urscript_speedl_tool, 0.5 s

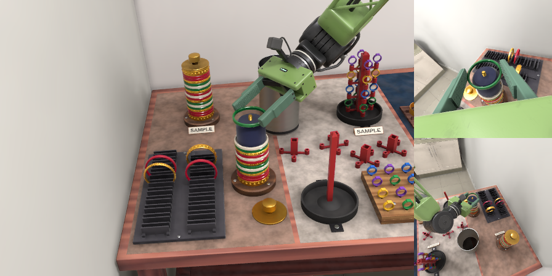R 38 485 777, -75 35 -57, -61 0 80, 68. Base. Camera 1515, -6 57 82, 100 10 0

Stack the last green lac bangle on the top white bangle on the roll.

speedl(in_tool([-0.085, -0.002, 0.031, 0.00, 0.00, 0.00]), a=5)
rq_move(97)
set_base([0.000, 0.000, 0.000])
